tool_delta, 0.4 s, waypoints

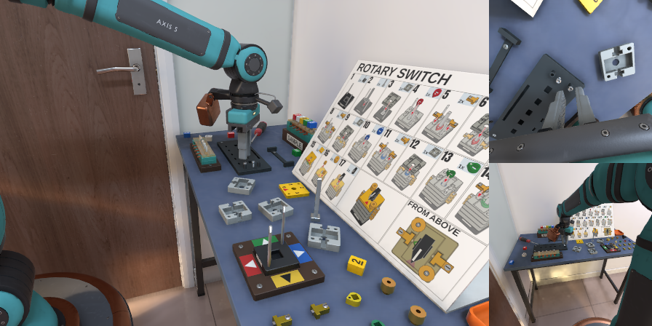R 0 283 706, 0 100 0, -33 0 -94, 18. Camera 1119, 0 40 91, 100 0 0

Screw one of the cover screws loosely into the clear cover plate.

R501500522
